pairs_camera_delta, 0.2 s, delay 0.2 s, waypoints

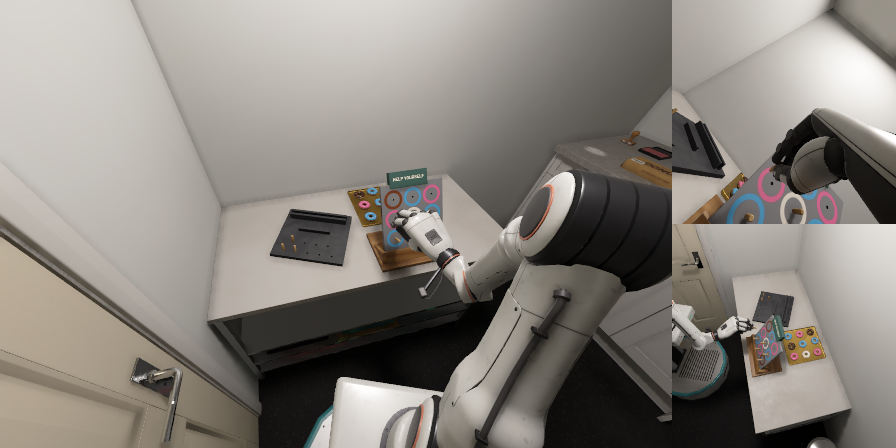R 214 8 835, -21 -15 97, -45 -86 -23, 0, tips 22 56 176, 34 76 178, 9 75 178, -14 58 85, -30 57 77. Base. Head 8 45. Camera 799, 0 -71 -70

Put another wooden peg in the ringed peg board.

position x=+25 y=-7 z=+21 rotation rx=+7.4 ry=+1.6 rz=-1.7 thumb thumb_x=+0 thumb_y=+3 thumb_z=-1 index index_x=+0 index_y=-2 index_z=-1 middle middle_x=+0 middle_y=-1 middle_z=-1 ring ring_x=+0 ring_y=+0 ring_z=+0 little little_x=+1 little_y=+0 little_z=+0 | base forward=+1 left=+0 turn_left=+0.0
